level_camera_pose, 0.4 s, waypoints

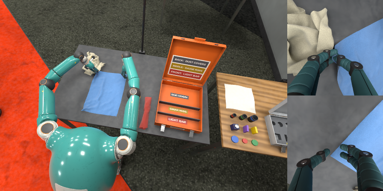R -88 1059 746, -1 100 -1, -81 -2 -58, 25, tips 0 -22 146, 12 20 146, -12 20 146. L -364 1081 794, 33 94 10, 80 -22 -55, 0, tips 0 1 145, 12 -2 145, -12 -6 147. Base. Camera 1124, 4 89 46, 100 -5 0
R478765437499600499419498442025t500500500i500500500m500500500 L409770449533594510580478445000t500500500i500500500m500500500 B500500500

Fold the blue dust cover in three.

R478765437499600499418499443024i500501501 L416770446533594511581477446001t500472480i500520488m500524487 B506525501
